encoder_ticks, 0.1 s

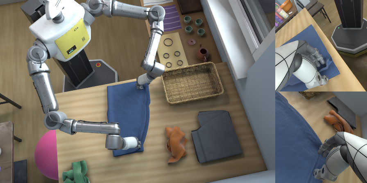R joints 63 43 -53 72 81 -66 -17, 778 -222 51, -8 -12 -99, 60 79 -15, 43, tips 14 21 134, 25 80 135, 7 80 135, -11 79 131. L joints 70 52 -74 102 109 -70 -70, 573 152 24, 9 12 -99, 60 79 15, 33, tips 15 -27 134, 25 -75 135, 6 -76 135, -11 -74 131. Torso joints 663. Base. Camera 1029 -347 1534, -28 26 -92, 74 67 -4
2770,2535,1444,2866,2967,1297,1850,43,14,21,134,25,80,135,7,80,135,-11,79,131,2845,2644,1209,3211,3291,1246,1253,33,15,-27,134,25,-75,135,6,-76,135,-11,-74,131,663,0,0,2048

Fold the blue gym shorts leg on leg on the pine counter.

2777,2516,1453,2835,2974,1308,1834,38,14,27,133,24,76,134,7,79,134,-11,77,131,2840,2644,1215,3205,3303,1245,1242,31,15,-29,134,25,-73,135,6,-74,135,-11,-72,131,663,0,0,2048
